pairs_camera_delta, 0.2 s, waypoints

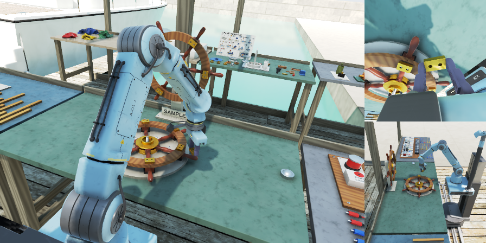R 39 99 965, -7 88 47, 35 46 -82, 37. Base. Camera 651, 8 -87 -48

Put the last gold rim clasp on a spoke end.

position x=-59 y=-19 z=+26 rotation rx=-0.7 ry=+7.4 rz=+4.1 grip=-37 | base forward=+0 left=+0 turn_left=+0.0
